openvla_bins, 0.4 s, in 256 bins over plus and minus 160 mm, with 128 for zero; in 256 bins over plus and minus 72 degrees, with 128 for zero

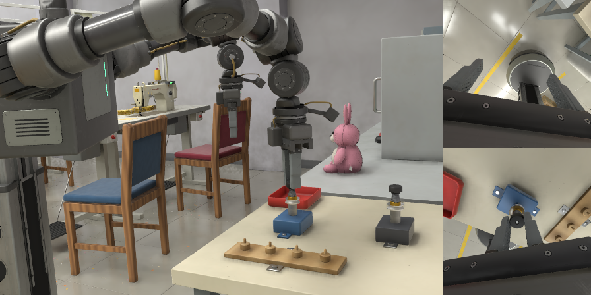R 145 68 1013, 5 98 17, 24 15 -96, 24. L 35 -50 1428, 5 98 17, -3 17 -98, 110. Camera 351, -5 -98 -17

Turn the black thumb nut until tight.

128 128 128 128 128 128 183 128 128 128 128 128 128 255
